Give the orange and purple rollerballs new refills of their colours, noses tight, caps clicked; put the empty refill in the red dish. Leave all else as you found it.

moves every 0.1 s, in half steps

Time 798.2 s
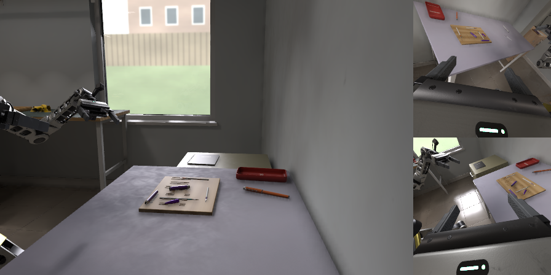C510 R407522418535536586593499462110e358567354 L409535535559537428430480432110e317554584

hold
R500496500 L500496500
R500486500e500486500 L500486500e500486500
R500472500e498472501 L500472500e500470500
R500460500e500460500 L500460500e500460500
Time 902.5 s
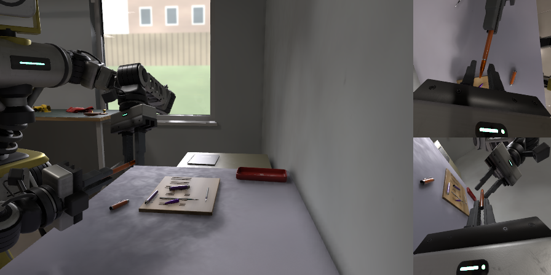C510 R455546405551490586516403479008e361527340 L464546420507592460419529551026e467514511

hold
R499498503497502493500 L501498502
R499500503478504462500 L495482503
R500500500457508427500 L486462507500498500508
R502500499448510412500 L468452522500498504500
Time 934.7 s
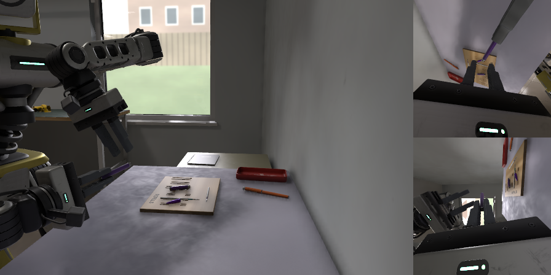C510 R455546405551490585520598499008e355552366 L460537417542590514411538525026e463476476

L531492529458444500500
L534500530458444500500
L536504530459442502500
L536508530457442503500
L538510529458444504500
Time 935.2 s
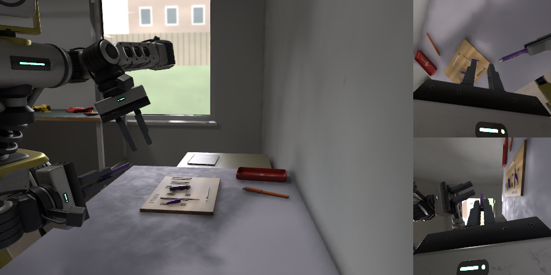C510 R455546405551490585520598499008e355552366 L469536425537593499414534462026e470479495

L537510527460444508500
L537512527460444510500
L537514527461442512500
L535514528463442515500
L535516528465442519500
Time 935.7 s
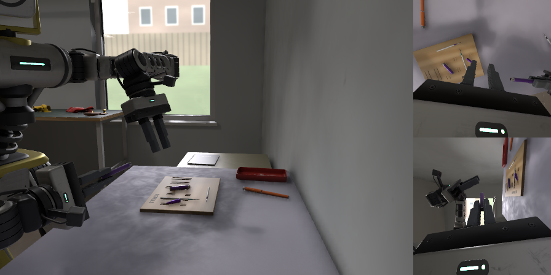C510 R455546405551490585520598499008e355552366 L479540432533593483447503415026e472488513

L535518528467442520500
L535520528471440523500
L535520528474440525500
L535520528475440527500e488520541
L535522528478440528500
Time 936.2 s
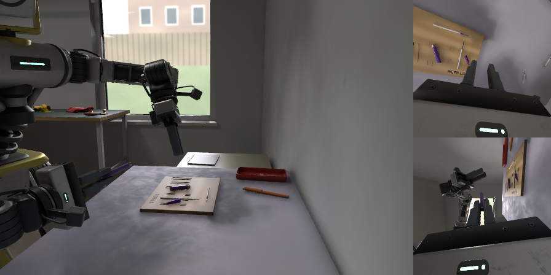C510 R455546405551490585520598499008e355552366 L489545440524593473503472404026e469496527

L533524529481440531500
L532524527484440532500
L531526528487440533500
L531528528488440532500
L530530526488440532500
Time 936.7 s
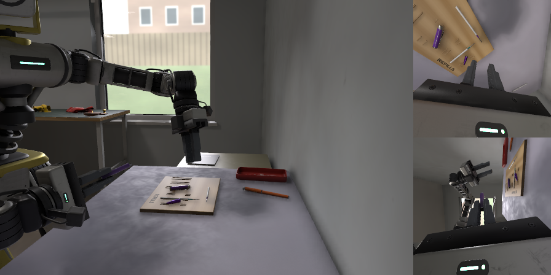C510 R455546405551490585520598499008e355552366 L498552448512595470562469428026e466502532

L529532524489440534500
L528534522492440535500
L525536519493440532500
L518540514493442532500
L511540510493452528500
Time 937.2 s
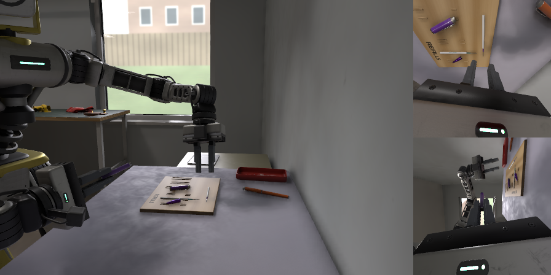C510 R455546405551490585520598499008e355552366 L504561453500594466597491477026e465507532

L506532504495466518500
L503520501497482508500
L500510500499494503500
hold
hold
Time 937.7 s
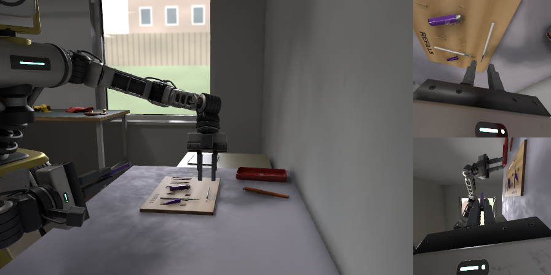C510 R455546405551490585520598499008e355552366 L505566454498593463600500493026e464510532

L501516497500500500493
L500534496
L499544494500502500500
L499542494
L501534493
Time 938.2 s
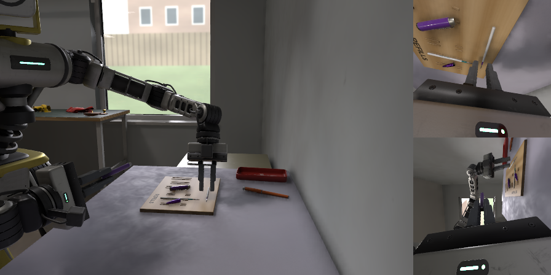C510 R455546405551490585520598499008e355552366 L505575452497593463600500493019e463513530

L500522496
L499510498
hold
hold
L500502500500500500481
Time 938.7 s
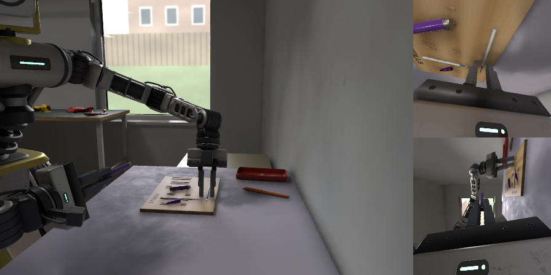C510 R455546405551490585520598499008e355552366 L505578452497593463600500493019e463515529

hold
hold
hold
hold
hold
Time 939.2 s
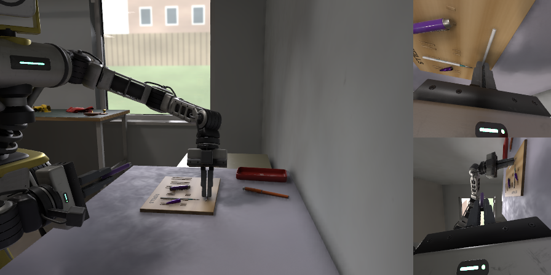C510 R455546405551490585520598499008e355552366 L505578452497593463600500493004e463515529

L501484502501504497500e504486505
L500468500502510495500
L499460498502528486500
L498468501504548476500
L494470501506560471500
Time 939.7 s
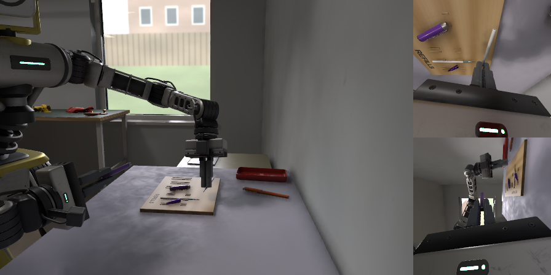C510 R455546405551490585520598499008e355552366 L505570452501594466593487467004e464511530

L490472498508562470500
L488472497510562469500
L486474498510562469500
L486476498511562471500
L485476496513560472500
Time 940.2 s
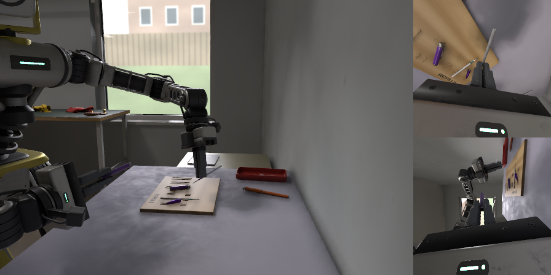C510 R455546405551490585520598499008e355552366 L501563451510595472552471420004e465506532

L482476495513560472500
L480478496514562474500
L480480494517562474500
L480480494517562474500e507472497
L477482493518562478500e507476492
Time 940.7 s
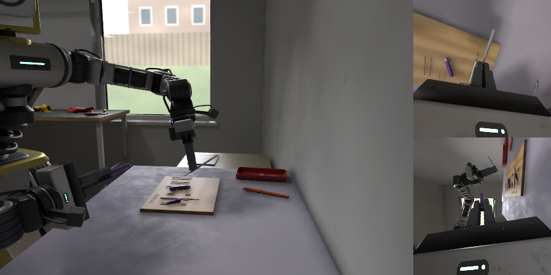C510 R455546405551490585520598499008e355552366 L496557450519595477492478403004e467500532

L479480492521562479500e506482490
L476482491521564479500e507480488
L476484491522564481500
L476484491523562483500
L478484491524562484500
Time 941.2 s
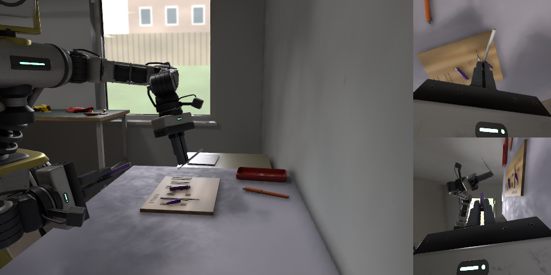C510 R455546405551490585520598499008e355552366 L489552448525595484436504423004e468495529

L475486490524562486500
L475486490525562488500
L474486488526564490500
L476488487528564489500
L475490485528562489500
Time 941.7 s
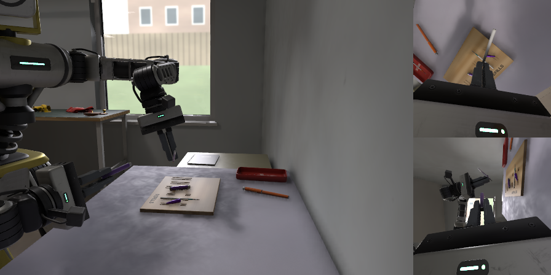C510 R455546405551490585520598499008e355552366 L483549444529595492407526476004e471490522

L476490482527562492500e507474463
L476494482528562494500e504474463
L480494481528562494500e504476461
L480496481528562494500
L482498480526556494500
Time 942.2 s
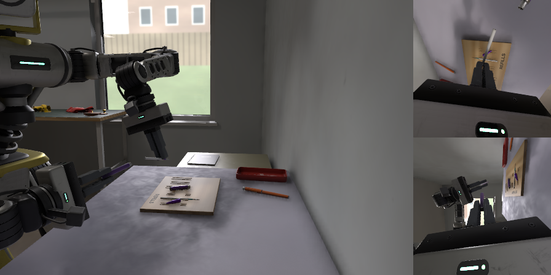C510 R455546405551490585521598499008e355552366 L477547439533594499413531538004e472483511

L485502478518538496500
L487502477510520498500
L491502486
hold
L500500500
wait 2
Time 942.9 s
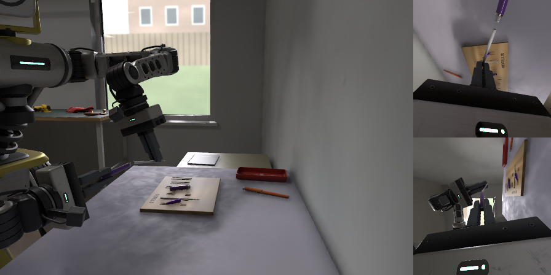C510 R455546405551490585520598499008e355552366 L475547436534594500419529551004e472482505

L497500495
L493500490498500501500
L493500490
hold
L498502496
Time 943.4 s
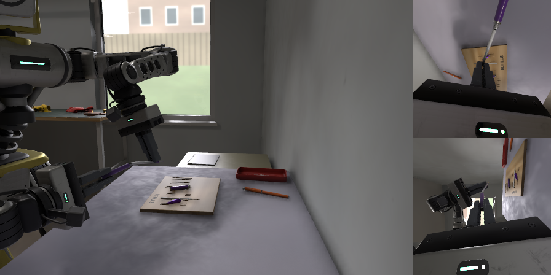C510 R455546405551490585520598499008e355552366 L474547434534594500419529551004e472483503

L498502496
L500504496
L501502497502500499500
L497496499508498494500
L496488500515494489500
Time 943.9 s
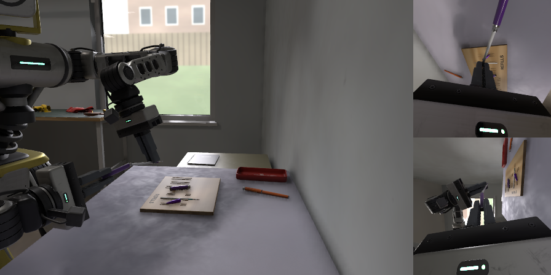C510 R455546405551490585520598499008e355552366 L473547433536593504419530551004e471482501

L493484499520492486500
L493482499522492485500
L492482497522492485500
L492482497521492488500e482476442
L495488498514494491500e486478460
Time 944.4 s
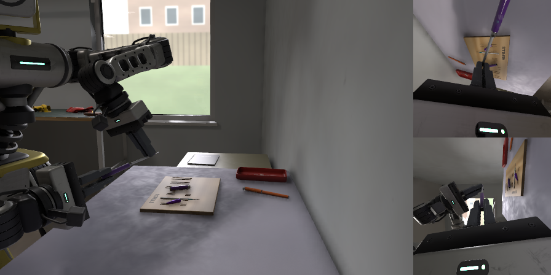C510 R455546405551490585521598499008e355552366 L471542433547585524419530551004e468477487

hold
hold
L500500500
L498500496
L491502486
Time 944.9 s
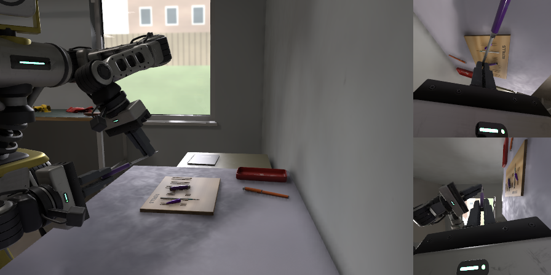C510 R455546405551490585521598499008e355551366 L471542432547585525419530551004e467476485

L485504472
L478504462
L476504458
L479504464
L482504471
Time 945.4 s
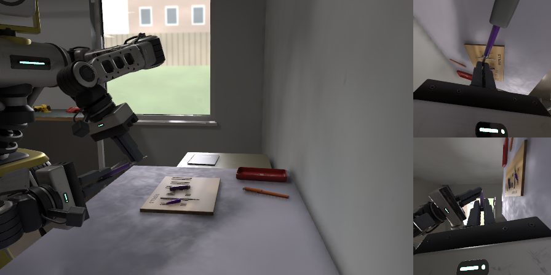C510 R455546405551490585520598499008e355551366 L465543423547585525419530551004e464478475

L488502484
hold
hold
hold
L500500500500500500518
hold
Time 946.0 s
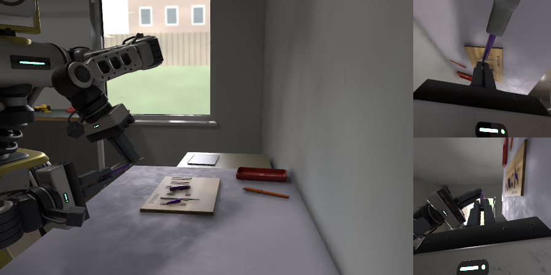C510 R455546405551490585521598499008e355551366 L464544421547585525419530551009e463478473

hold
hold
L498492501498496501500e498488501
L495476503495492498500e496470500
R494498492 L494464507486478493510e497460508
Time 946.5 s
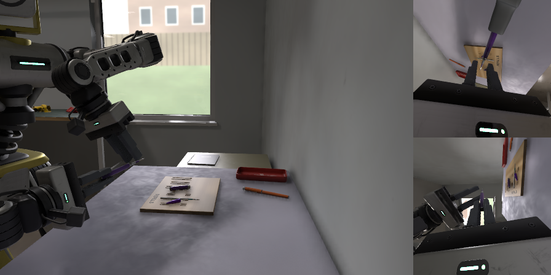C510 R455546405551490585520598499008e355552366 L463541422547585525418531548022e462476473

R484494476 L499460512472458491500
R476490458 L509468520463446491500
R466486443 L521482526458442491500
R466486441 L527498529457442494500
R472490454 L531510528458442495500
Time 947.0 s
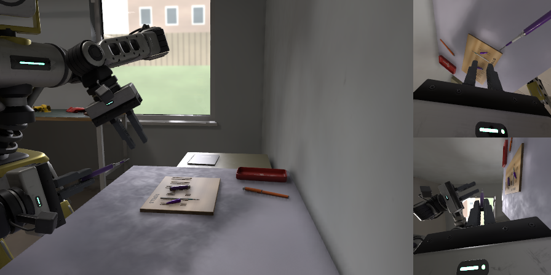C510 R448543394551490585520598499008e349548362 L467535427543589517411545493027e467472485

R482494471 L531520528458440495500
L528526527461440496500
R499498498 L525530526463438497500
L526534523466436498500
L524538522470434497500
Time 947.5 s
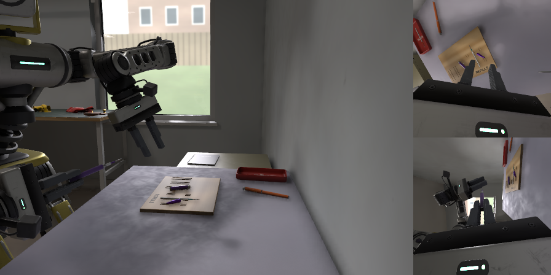C510 R445542390551490585520598499008e347546360 L474542434539592508435533432032e471479499

L522540523476432496500
L519542522478432495500
L519544522481430491500
L516544521482430491500
L515544517482430491500
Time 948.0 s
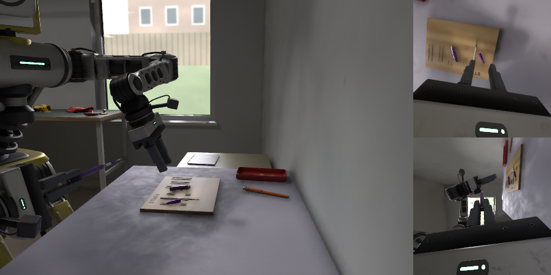C510 R445542390551490585520598499008e347546360 L480554440538592514493518402032e472489502

L513546514482432491500e498530496
L510548511480434490500
L506542508482444491500
L503534505486462493500
L500522500492478497500
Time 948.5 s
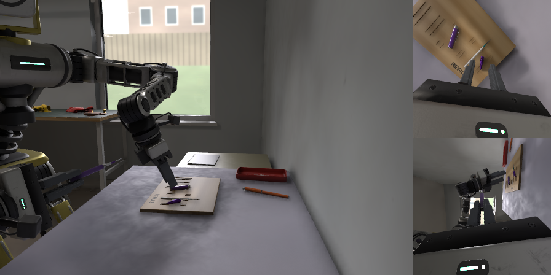C510 R445542390551490585520598499008e347546360 L482565443536591519545501411032e471497502

L500510500497492499500
hold
L500500500
hold
L503510501500500500484
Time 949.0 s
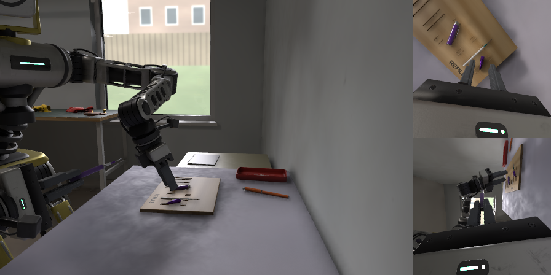C510 R445542390551490585520598499008e347546360 L482567443536591519548500412032e471498502

L506524504
L509538505
L511544506502502499500
L511538504
L506528504
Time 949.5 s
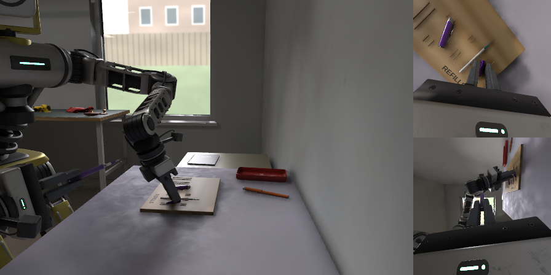C510 R445542390551490585520598499008e347546360 L485576444536591520548500412016e470503501

L503516501
hold
hold
L500502500498500501484
hold
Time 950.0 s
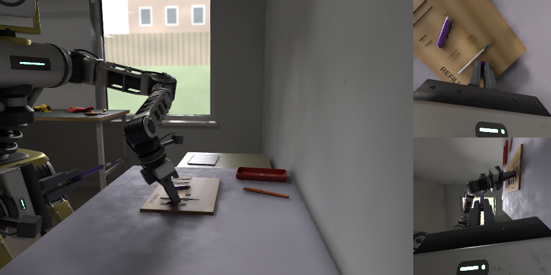C510 R445542390551490585520598499008e347546360 L485577444536591519548500412008e470504502

hold
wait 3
L500484500501504502500
L500468500502510504500
R500500500 L499462498504530509500
L496466497507552514500
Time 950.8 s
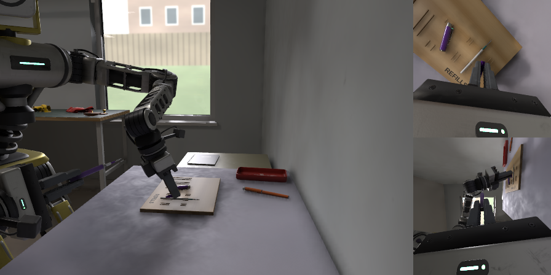C510 R445542390551490585520598499008e347546360 L485572444535592517538503407008e471500504

L495468498507564514500
L495468498507568514500
L494470496506568513500e504464527
L494470496505568511500
L492468497503570507500
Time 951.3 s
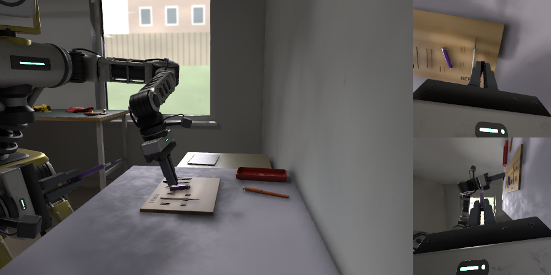C510 R445542390551490585520598499008e347546360 L483564443529596502476510403008e472492511

L492468497503570505500
L492468497502570504500
L489470496501570502500
L489468494502570499500
L489468494502570499500
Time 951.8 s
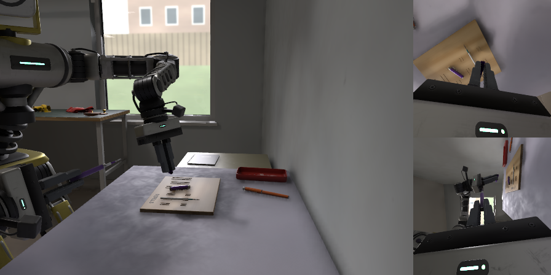C510 R445542390551490585520598499008e347546360 L481555442523596486422510439008e471486520

L489468494500570496500e495478522
R502500504e504504505 L488470493499570494500
R509504515 L487472491498570492500
R519508531 L484472490498568492500
R531510552 L482472486497568488500
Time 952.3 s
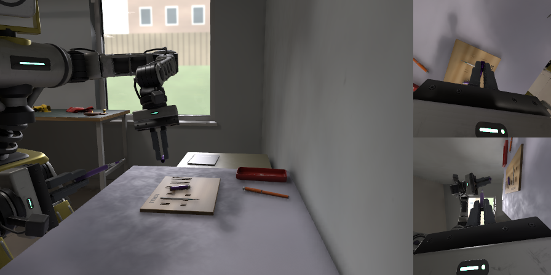C510 R448543393551490586521598499008e349548362 L477547440515595473401515499008e470482526

R536514563 L483476482494568487500e496488511
R533512555 L481484478493566486500
R522510538496500495500 L480490476493560486500
R511504519479504466500 L482494475495542489500
R504502505460508435500 L486500476497522495500
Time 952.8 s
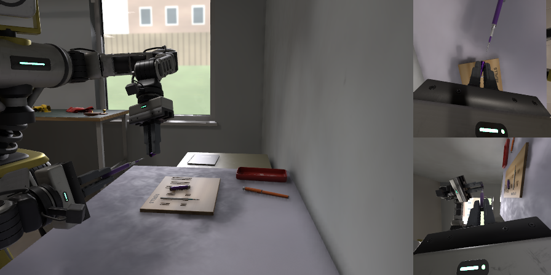C510 R455546405551490586531595493008e355552367 L472542434509592461417528549008e469481527

R500500500451510419500 L491502485499508498500
R500500500450510417500
R500500500452510417500
R499500498451508415500
R500502500449508416500e508512532
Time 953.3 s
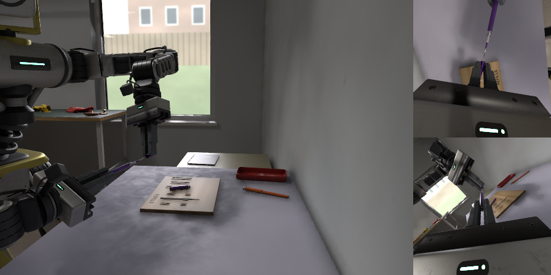C510 R455546405551490586582535455008e357556375 L471543432508591460419529551008e470482525

R500500500450510417500
R500500500452510417500
R500500500449510416500
R500500500449510416500
R498498501450508417500
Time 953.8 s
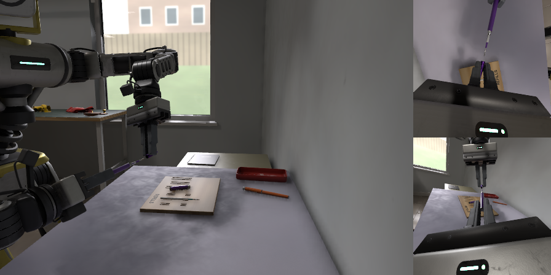C510 R455546405551490585570447452008e359558381 L471543432508591460419529551008e470482525

R500500500450508417500
R500500500451510415500e512508525
R500500500451510415500
R501500502453508423500
R500500500471506452500
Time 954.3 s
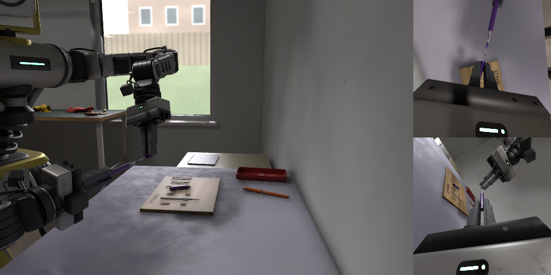C510 R455546405551490586505401486008e361560387 L471543432508591460419529551008e470482525

R500500500490502483500
R500500500498500496500
hold
hold
L494502492
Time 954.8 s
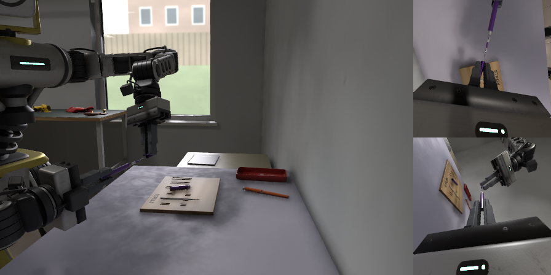C510 R455546405551490586497401490008e361560387 L471543432508591460419529551008e470482525

L489504481
L487504477
L487504477
L486502480
L488502479
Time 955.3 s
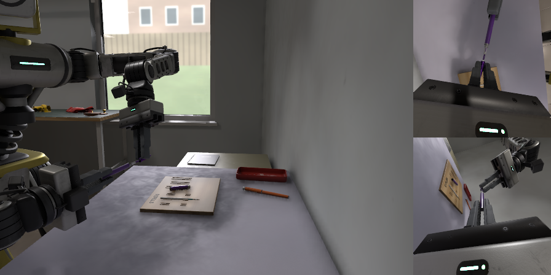C510 R455546405551490586497401490008e361560387 L467544426508591460419529551008e471482520

L492502484
L498502490
L496502497
L495502498
L496500497
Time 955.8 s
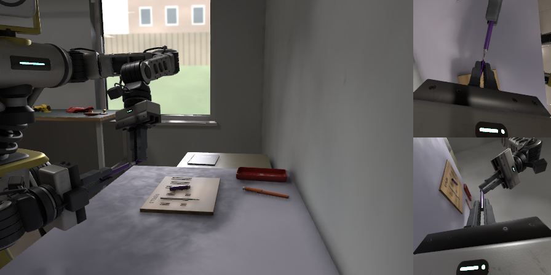C510 R455546405551490586497401490008e361560387 L466544424508591460419529551008e471482517

L498498496
hold
L500498500
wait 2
L498500496
L497502493
